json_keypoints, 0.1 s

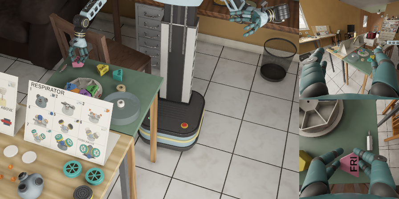R 312 -499 53, 45 -5 -89, -10 -99 1, 21, tips 19 -20 129, 19 17 128, -19 31 131, -19 -30 131. L 289 349 442, 58 -81 -7, -81 -58 -2, 112, tips 19 66 131, 19 -66 131, -19 -66 131, -19 66 131. Base. Camera 1819 370 1451, -67 -20 -71, -28 96 0
{"right": {"points": [258.1, -492.9, 160.1, 313.9, -478.7, 52.8, 309.7, -519.5, 53.1], "thumb": [18.6, -20.2, 129.1], "index": [18.6, 17.0, 128.3], "middle": [-18.6, 30.8, 131.1], "ring": [-18.6, -30.2, 131.1]}, "left": {"points": [219.3, 446.6, 450.1, 235.3, 311.0, 440.3, 342.5, 387.5, 443.2], "thumb": [18.6, 66.1, 131.0], "index": [18.6, -66.2, 131.0], "middle": [-18.6, -66.2, 131.0], "ring": [-18.6, 66.2, 131.0]}, "base": [0.0, 0.0, 0.000]}

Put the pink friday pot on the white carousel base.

{"right": {"points": [301.6, -475.1, 186.2, 357.9, -469.3, 78.9, 350.5, -504.5, 79.1], "thumb": [18.6, -19.1, 128.7], "index": [18.6, 14.3, 127.6], "middle": [-18.6, 13.3, 127.1], "ring": [-18.6, -12.8, 127.1]}, "left": {"points": [219.3, 446.5, 450.2, 235.3, 310.9, 440.4, 342.6, 387.4, 443.3]}, "base": [0.0, -0.1, 0.000]}
